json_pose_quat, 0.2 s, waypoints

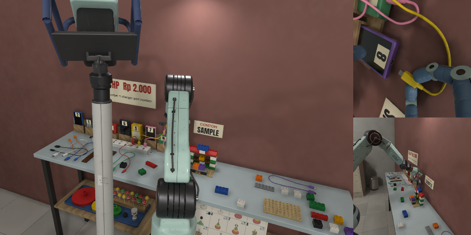R 702 81 201, 83 -3 -56, 53 -28 80, 53, tips 0 -79 138, 12 4 129, -12 5 129. Base. Camera -644 -75 829, 91 12 -39, 14 -99 4
{"arm": {"position": [0.702, 0.081, 0.201], "rotation": [0.291, 0.712, 0.525, 0.365], "gripper": 0.053, "thumb": [0.000, -0.079, 0.138], "index": [0.012, 0.004, 0.129], "middle": [-0.012, 0.005, 0.129]}, "base": [0.000, 0.000, 0.000]}

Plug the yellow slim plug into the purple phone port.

{"arm": {"position": [0.706, 0.084, 0.194], "rotation": [0.289, 0.706, 0.525, 0.377], "gripper": 0.038, "index": [0.002, 0.002, 0.123], "middle": [-0.003, 0.003, 0.123]}}
